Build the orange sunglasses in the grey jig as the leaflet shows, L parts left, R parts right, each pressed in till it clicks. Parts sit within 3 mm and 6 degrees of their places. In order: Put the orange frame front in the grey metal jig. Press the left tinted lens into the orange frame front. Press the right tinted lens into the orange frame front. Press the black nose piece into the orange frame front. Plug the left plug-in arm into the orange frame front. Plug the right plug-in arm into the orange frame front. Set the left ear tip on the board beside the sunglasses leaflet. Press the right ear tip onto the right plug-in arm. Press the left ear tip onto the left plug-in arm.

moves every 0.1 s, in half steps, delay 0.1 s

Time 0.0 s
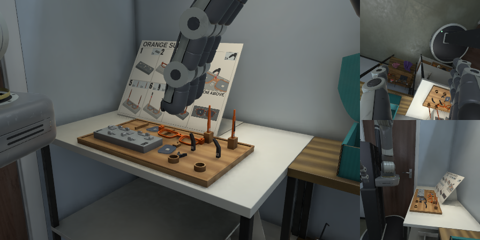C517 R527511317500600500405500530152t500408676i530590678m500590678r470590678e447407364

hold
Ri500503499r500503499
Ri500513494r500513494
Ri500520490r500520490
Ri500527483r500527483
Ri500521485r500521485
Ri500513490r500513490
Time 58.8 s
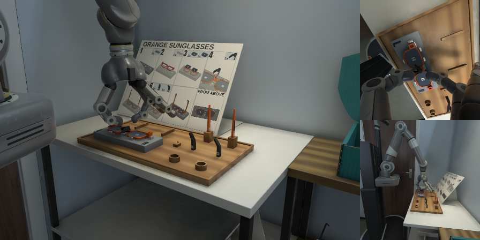C517 R468559447504600498585498552024t500475659i530624657m500523660r470625657e432410401

R492498494502470477500
R493498496501476481500t500499500
R493498498500482485500
R498498499501488489500
R498500499500492494500
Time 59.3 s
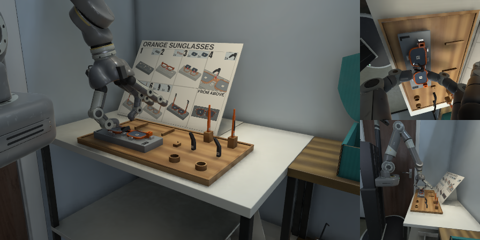C517 R466558446523597505566481573032t500471658i530624657m500526660r470625657e424408397

hold
R500500500500500498500
hold
hold
R506512499499502504500
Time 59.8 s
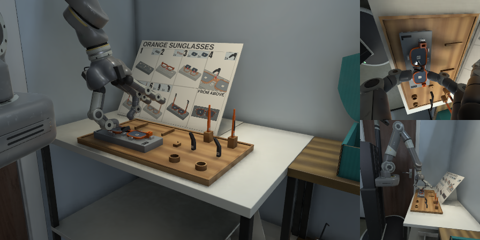C517 R466558446526596506563478575032t500471658i530624657m500526660r470625657e423408397

R510522499498504509500
R509522502
R504514499
R500506498
hold
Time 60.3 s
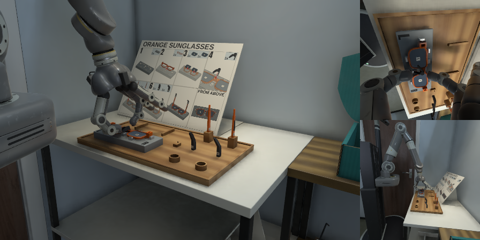C517 R468563446523597504565481574032t500471658i530624657m500526660r470625657e426409402

hold
R500500500
Rt500505500m500495500
hold
Rt500505500m500495500
Rt500503500m500495500
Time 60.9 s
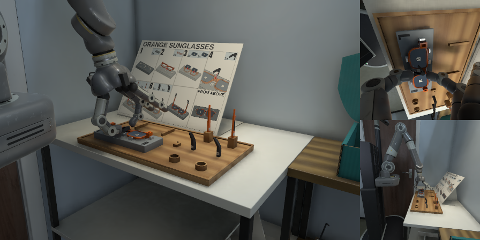C517 R468563446523597505565481574026t500474658i530624657m500523660r470625657e426410402

Rt500503500m500495500
Rt500498500m500499500
Rt500500499i500499501m500497498r500499501
Rt500502498i500496504m500494497r500495504
Rt500504497i500492507m500493496r500491508
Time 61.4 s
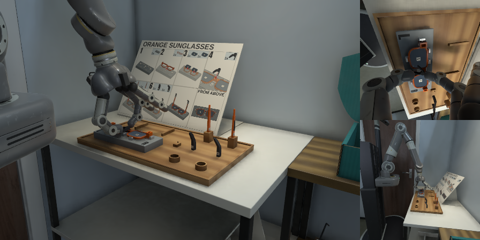C517 R468563446523597505565481574021t500476658i530624657m500520661r470625657e426410402

Rt500504498i500491507m500494497
Rt500506498i500492506m500493498r500492506
Ri500492506m500493498r500492506
Ri500492505r500492505
Ri500492505r500493505
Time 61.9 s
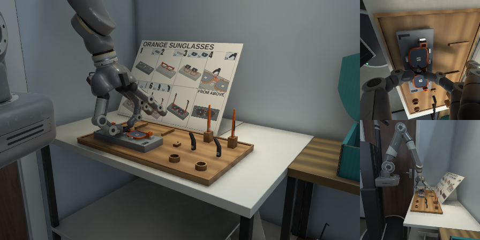C517 R468563446523597505565481574019t500476658i530614666m500518660r470614666e426410402

hold
R502500500500498500500i500494503r500496502
R502494501499492502500i500494503r500501499
R504488501496484507500i500494503r500501499
R506490500492472510500i500495503r500497501
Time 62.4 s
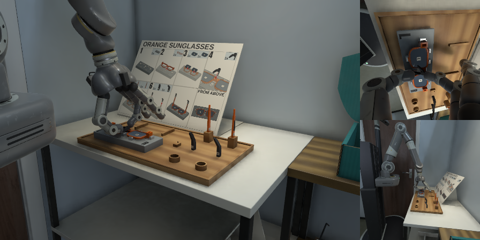C517 R468562446522597505563482576019t500476658i530602673m500518660r470605672e426409401

R507496502491462513500
R507498502489458515500i500497501r500495502
R509498502490458517500i500499500r500494503
R509498502491458515500
R506500500493466512500i500498500r500495502
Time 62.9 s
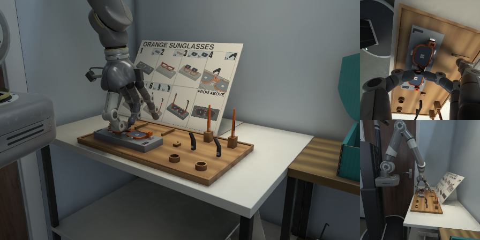C517 R469561446509600501535496594019t500476658i530596676m500518660r470600674e435409399

R502500500494480508500
R502500501497490505500
hold
R500500500
hold
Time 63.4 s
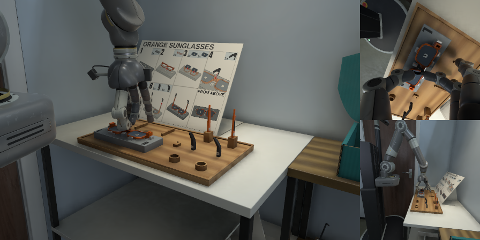C517 R470561446502600498517502599019t500476658i530594676m500518660r470595676e440411400

hold
R500504500
R500508500498500500500
R500510500
R500508500
R500504500
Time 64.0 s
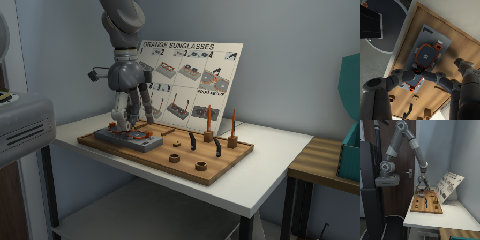C517 R470562446502600497517503598019t500476658i530594676m500518660r470595676e440411401

hold
hold
Rt500504497m500495498
Rt500501499m500499499
R500502500t500499500m500501500
Rt500497500m500502500
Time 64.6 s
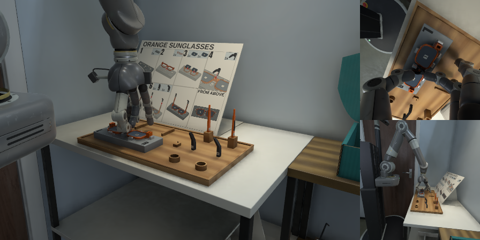C517 R470563446502600497517502598019t500476658i530594676m500518660r470595676e440411401

Rt500496500m500504500
Rt500498500
Ri500512495m500503500r500511494
Rt500501500i500520489r500520489
R500498500r500520488
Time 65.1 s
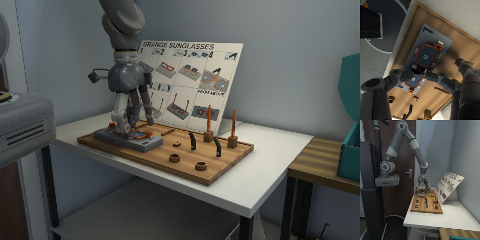C517 R470563446502600497517502598026t500473658i530597675m500522660r470597675e441412402

R500494500t500501500i500516489r500517488
R500490500i500512492r500511491
R500488500i500509493r500508494
R500490500i500504496
Ri500503497
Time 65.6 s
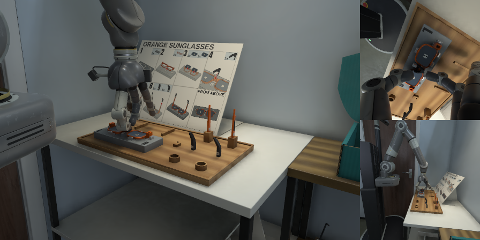C517 R470561446502600497517502598026t500474658i530622659m500523660r470623658e440411400

R500498500i500503497
Ri500503497
Ri500503497
Rt500505500i500505495m500495500r500500499
R500500502500506500500
R499500502500512502500t500505500m500495500
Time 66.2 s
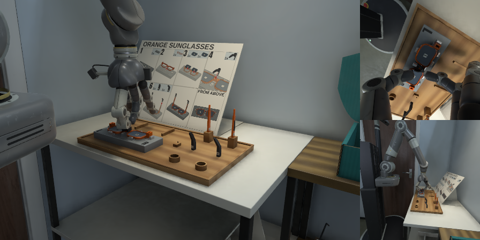C517 R470560446502600497518502598021t500476658i530619662m500521660r470623659e439410400

R499502504500518502500t500504500m500495500
R501502504500522502500t500503500m500495500
R501500504500526502500t500503500m500495500
R501500504500528502500t500504499m500495500
R501500506500528502500t500504499m500495500
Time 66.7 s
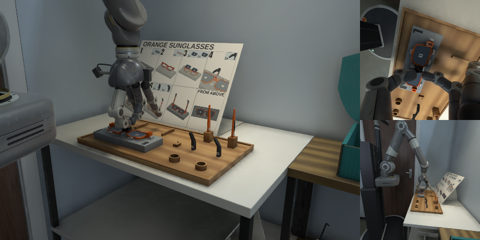C517 R470561448500600497537502593009t500481658i530619662m500513660r470619662e440411401

R501500506500526502500t500504500m500495500
R501500504500518500500t500504500m500495500
R499502502500510500500t500504500m500497500
R498512500500506500500t500505500
R500520500t500505500
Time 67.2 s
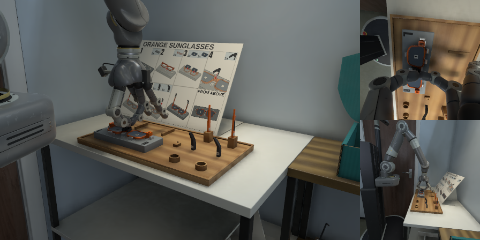C517 R470561449499600497553503584000t500486658i530619662m500508660r470619662e440411402

R500526500t500500499i500505495m500498499r500505496
R500534500t500501499i500503497m500495498r500503497
R500532500t500502500i500499501m500492498r500498501
R500524498t500503501i500496504r500494505
R500510498i500494504m500493500r500494505
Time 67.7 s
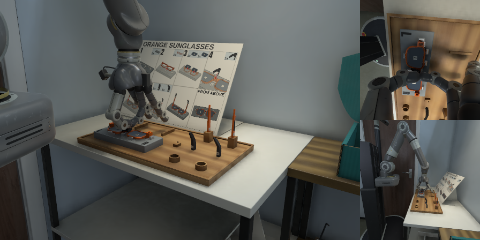C517 R470563449499600498554503584000t500487654i530617664m500506656r470616665e441412404

R500498498i500494505r500496503
R500498498t500504501i500492505r500496503
Ri500492505
Ri500493504r500497502
Ri500494504
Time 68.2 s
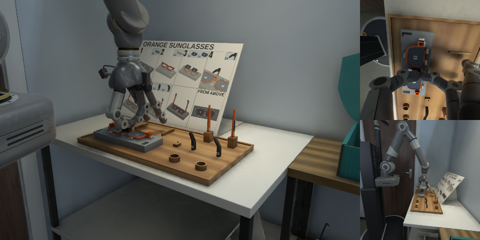C517 R470562449499600497554503584000t500488657i530607671m500506659r470610669e440412403

R500498498i500496502r500499500
R500480498t500501499i500504497m500498498r500505496
R506458499500504500500t500496500i500516489m500506500r500513490
R527434499502522500500t500494501i500520486m500510501r500516488
R553424499500544498500t500494501i500516489m500509501r500512490
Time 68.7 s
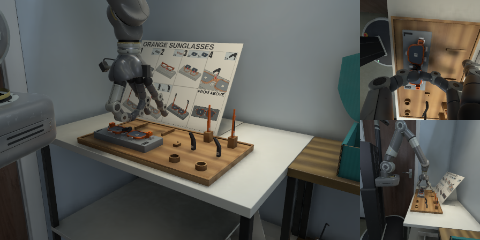C517 R471556449499600498557502582000t500486657i530612667m500509659r470616664e438410400

R580436498500568498500i500509492r500506495
R597456498500584498500
R605478498500588498500i500502498
R605492498499590496500i500505496
R604498496499590496500
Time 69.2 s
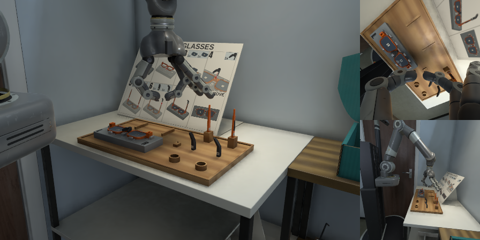C517 R495543448500600499597501525012t500481658i530621660m500517660r470625657e439409396

R602500497501586496500i500503497
R596506496501582496500
R584510497501572496500
R560516499501550498500
R535518499501528498500
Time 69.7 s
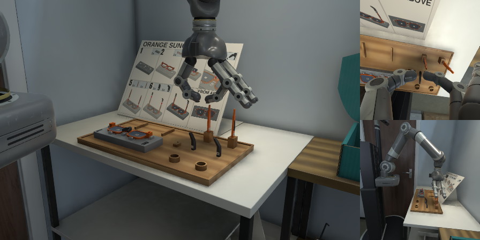C517 R520544448501600498587499451013t500481658i530625657m500517660r470625657e449417408

R514518498501512498500
R502514500
R500508500500500498500
hold
hold
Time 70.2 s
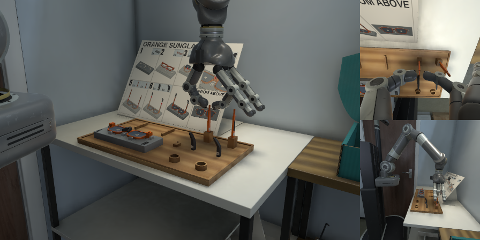C517 R524548447501600498582498443013t500481658i530625657m500517660r470625657e453420412

hold
R498516499
R498532499
R500532500
R500520500
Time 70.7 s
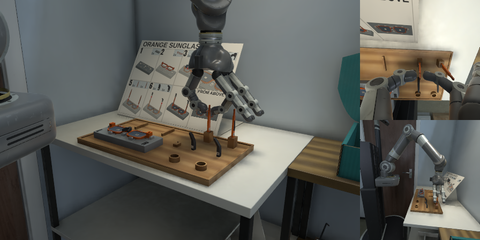C517 R523552447501600498582498443013t500481658i530625657m500517660r470625657e453421413

R500508498502500500500
hold
R500500500
hold
Rt500504500m500496500
Rt500505500m500495500
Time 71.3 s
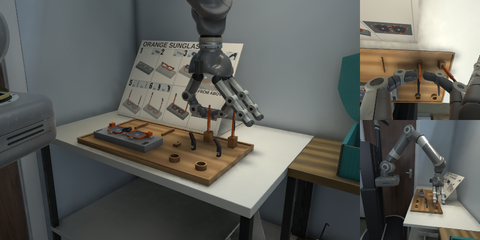C517 R523554447502600499582498443012t500481658i530625657m500516660r470625657e455422414

Rt500505500m500495500
Rt500504500m500495500
Rt500504500m500495500
Rt500499500m500499499
Rt500507495i500496504m500486491r500498502
Rt500515489i500493506m500474480r500494505
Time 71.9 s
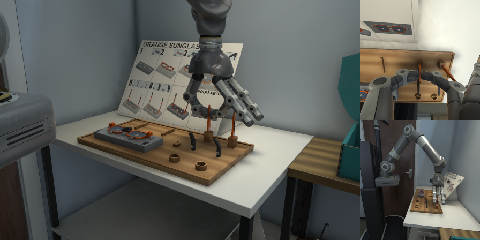C517 R523554447502600499582498443001t500486658i530625657m500511661r470625657e454422414

R500496500t500521484i500493506m500468473r500491508
R500478500i500492506m500469474r500492506
R496458501t500522485i500492506m500467474r500492506
R478446503i500492506r500492506
R452444508i500492505r500492505
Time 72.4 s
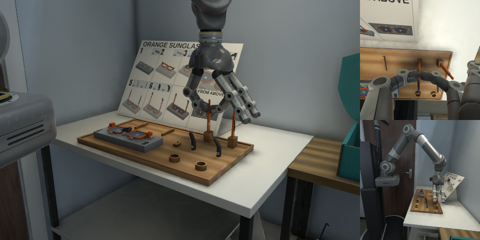C517 R523549447502600499582498443000t500487657i530615665m500509659r470614666e453420412

R415460513i500492505m500466473r500492505
R387480518i500492505
R373494520i500492504r500494503
R373500522
R373502520i500496502r500495502
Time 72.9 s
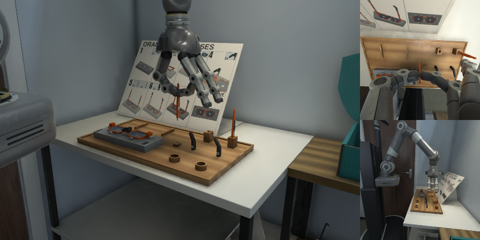C517 R499541451502600500582498443000t500488657i530602673m500509660r470604672e437411402

R373502520i500495502r500495502
R377504519r500495502
R385506519
R409506515
R436506510
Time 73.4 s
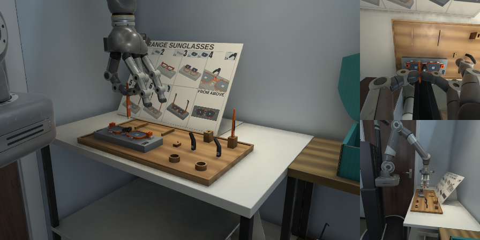C517 R465542456502600499582497443000t500488657i530595676m500509660r470596676e426407393

R466508504
R484508504
hold
hold
hold
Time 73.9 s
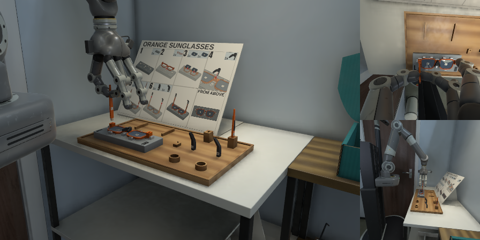C517 R455543458502600499582498443000t500488657i530595676m500509660r470595676e424407393

R501510498
R501520496498498500500
R500520498
R500514500500500500500
hold
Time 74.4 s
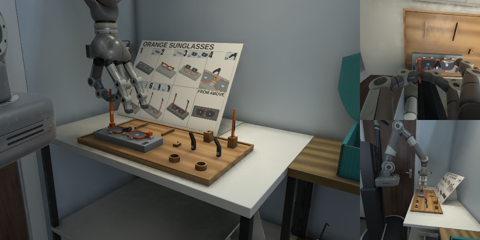C517 R456546458502600498583498444000t500488657i530595676m500509660r470595676e425407396

hold
hold
R500514500
R500522500
R500530498
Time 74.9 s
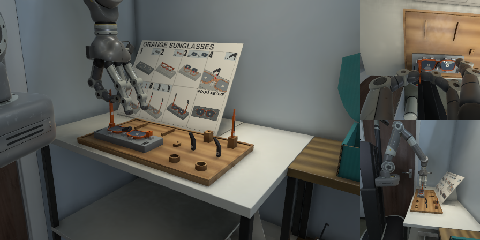C517 R456547458502600499583498444000t500488657i530595676m500509660r470595676e425407396

R500536498
R501536496
R501532496
R501518496
R501506496
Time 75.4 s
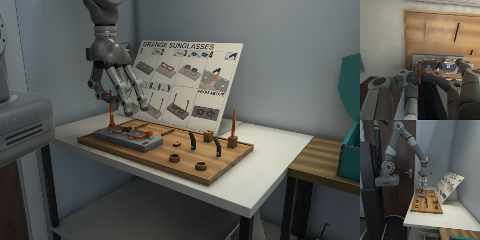C517 R455548458502600499583498444000t500487655i530595676m500510657r470595676e425408397

R501506496
hold
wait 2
Rt500511493m500481488
Rt500500499m500499500
Rt500498500m500501500
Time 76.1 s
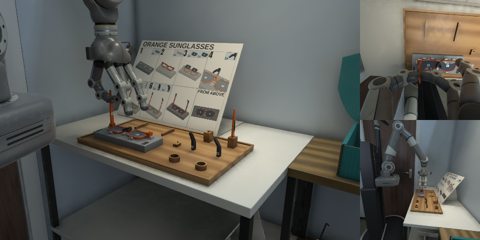C517 R456547458502600499583498444000t500487656i530595676m500509659r470595676e425408396

Rt500497500m500503500
R500504500t500496501m500503500
Rt500493501i500509496m500508501r500508496
Rt500493501i500517491r500516491
Rt500497501i500517490r500517490
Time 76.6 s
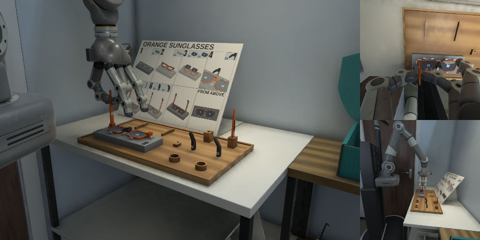C517 R456548457502600498583498444008t500482656i530597675m500514659r470597675e425408397

Rt500499501i500516489r500516490
Ri500514490r500512491
R500488500i500510492r500510492
R500466500i500506495
R504436491r500504497
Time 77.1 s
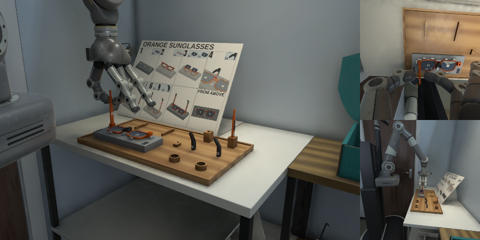C517 R456547457502600498583498444016t500479658i530622660m500519660r470620660e425408396

R509408477
R520398456500500498500r500501499
R534404431498500499500
R550422413496500499500
R563440406495500497500
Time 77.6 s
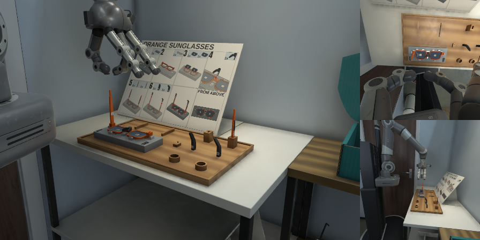C517 R460524448503600499583497444016t500479658i530624657m500519660r470624657e424403372

R581460411495500497500
R599478425495500497500
R615492450495500497500
R627498474495500495500
R631502496495502495500
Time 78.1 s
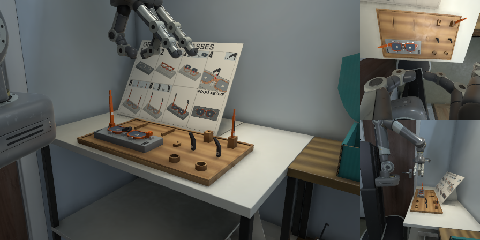C517 R484514427505600498583495444016t500479658i530625657m500519660r470625657e424404359

R632504514495500495500
R630510525
R625522530499500496500
R617538532499500494500
R610558534
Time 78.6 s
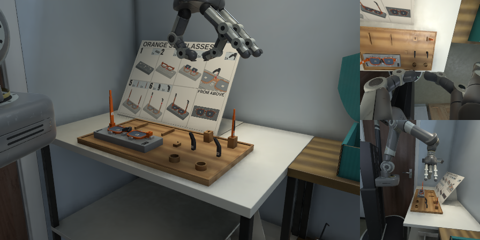C517 R515515430506600494582492444016t500479658i530625657m500519660r470625657e435407391

R588580529
R556604519501500496500
R527606508
R507588502
R500560500
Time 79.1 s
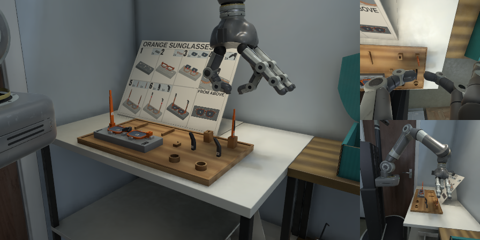C517 R538539437508599493582489444016t500479658i530625657m500519660r470625657e452421413

R500534498
R500518498
hold
hold
hold
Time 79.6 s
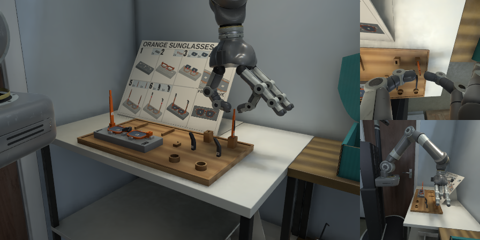C517 R538548437509599493582489444016t500479658i530625657m500519660r470625657e455423416

R500512500500502500500
R500524498
R501528498
R501524498
R500516498
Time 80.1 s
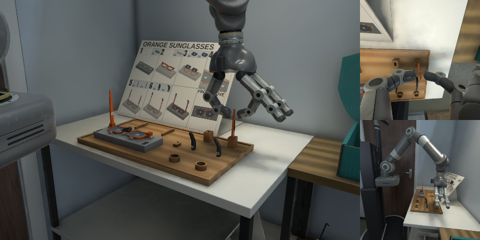C517 R538552437509599493582489444016t500479658i530625657m500519660r470625657e456425418

R500510500
hold
R500502500
hold
hold
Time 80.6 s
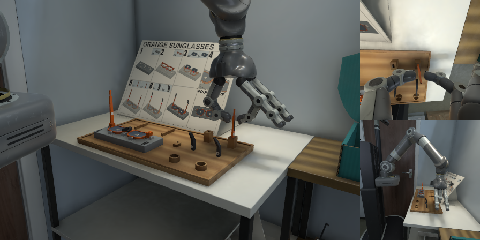C517 R538554437509599493582489444016t500479658i530625657m500519660r470625657e457426419

Rt500504500m500496500
Rt500505500m500495500
Rm500495500
Rt500504500m500495500
Rt500503500m500495500
Rt500504500m500495500
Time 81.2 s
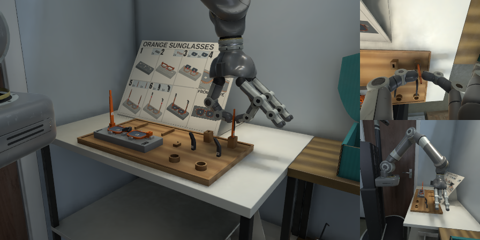C517 R538554437509599493582489444006t500484658i530625657m500513660r470625657e457426419

Rt500504500m500495500
Rt500503498i500499501m500494497r500499501
Rt500511492i500495504m500481486r500494505
Rt500518486i500493506m500470475r500493506
R500496498t500520485i500492506m500468473r500492506
R500478498t500521485i500492506m500467473r500492506
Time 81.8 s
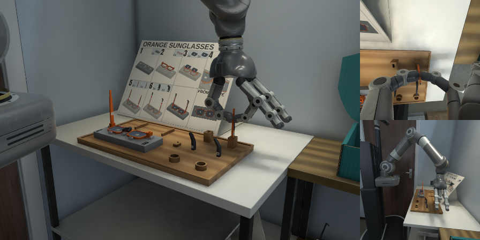C517 R538554437509599493582489444000t500487657i530620661m500509659r470620661e457426419

R496460499i500492506m500466473r500492506
R473448501i500492505r500492505
R445446502500500500500t500522484i500492505r500492505
R410460504i500492505r500492505
R386480504i500492505r500492505
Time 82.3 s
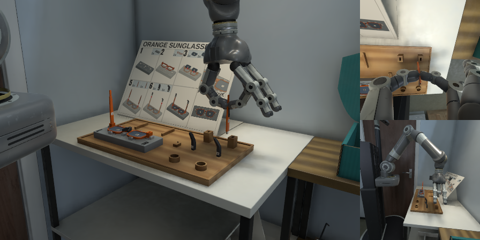C517 R532544437509599494582489443000t500487658i530608669m500508660r470608669e449419413

R375494505i500492505r500492504
R373498503i500494503r500492504
R377502502499498502500
R386506504
R412508504i500498500r500498501
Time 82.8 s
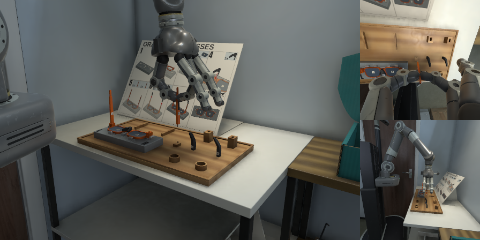C517 R499541438510599494582489444000t500487658i530597675m500509660r470597675e431409399

R438508501
R465508501
R484508500
hold
R500502500
